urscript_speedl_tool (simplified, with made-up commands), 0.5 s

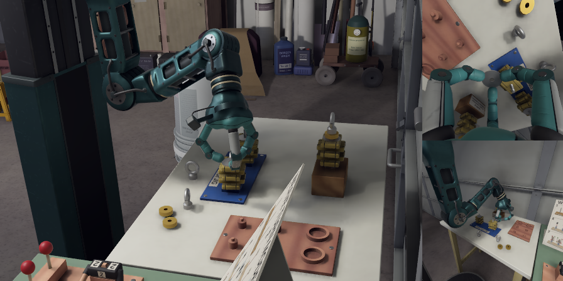R 12 546 1072, 0 100 -1, -17 1 99, 30, tips 0 -24 136, 20 12 136, -19 11 136. Base. Camera 647, -2 42 91, 100 5 0

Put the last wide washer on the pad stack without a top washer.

speedl(in_tool([-0.022, 0.112, 0.008, -0.02, 0.00, -0.09]), a=5)
rq_move(208)
set_thumb([0.000, 0.000, 0.000])
set_index([0.002, 0.002, 0.001])
set_middle([-0.002, 0.002, 0.002])
set_base([0.000, 0.000, 0.000])
